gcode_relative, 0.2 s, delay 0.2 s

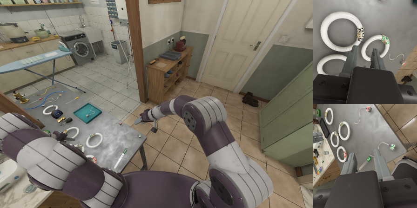R 416 141 212, 9 69 -71, 48 -66 -58, 37. L 295 579 118, 34 -9 -94, 88 -32 35, 30. Base. Camera 22 7 781, 70 4 -71, 6 -100 0

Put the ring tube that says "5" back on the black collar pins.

T2 G91 G1 X0.2 Y-0.3 Z0.5
